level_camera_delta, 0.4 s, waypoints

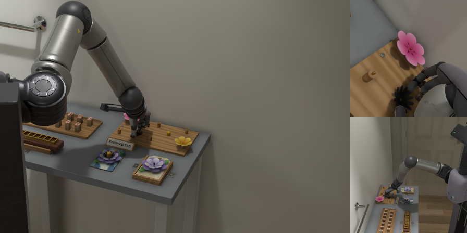R -68 941 1595, 0 100 0, 33 0 95, 17, tips 14 17 91, 15 57 92, 6 37 58, -8 35 51. Base. Camera 1753, 3 48 88, 100 -5 0

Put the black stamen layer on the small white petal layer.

R502480494500499500498t500501499i500497499m500500500r500500500 B500500500
